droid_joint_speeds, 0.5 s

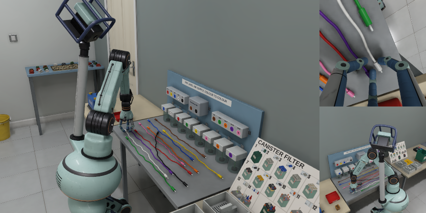R joints -51 30 116 -16 29 -55, 248 346 20, 0 0 -100, -48 88 0, 27, tips 0 -21 147, 19 11 146, -19 11 146. Torso joints 215. Base. Camera -397 -1257 871, 46 81 -37, 87 -49 0

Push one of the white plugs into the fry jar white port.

[0.01, 0.02, -0.01, -0.01, -0.02, 0.00, 0.80, 0.000, 0.000, 0.000, 0.000, 0.000, 0.000, 0.000, 0.000, 0.000, 0.000, 0.000, 0.000, 0.000]
